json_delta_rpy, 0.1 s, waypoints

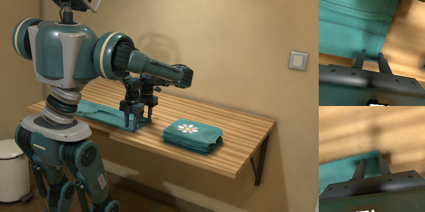R 447 -128 823, 1 -1 -100, -1 -100 1, 36. L 311 -130 822, 0 0 -100, 0 -100 0, 36. Base. Camera -1080 -1009 1544, 83 44 -35, 49 -87 7

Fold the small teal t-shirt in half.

{"right": {"position": {"x": 0.0, "y": 0.1, "z": -5.0}, "rotation": {"roll": 0.2, "pitch": 0.2, "yaw": 0.2}}, "left": {"position": {"x": 0.3, "y": 0.2, "z": -4.7}, "rotation": {"roll": 0.5, "pitch": -0.2, "yaw": 0.5}}, "base": {"forward": 0.2, "left": 0.3, "turn_left": 0.0}}
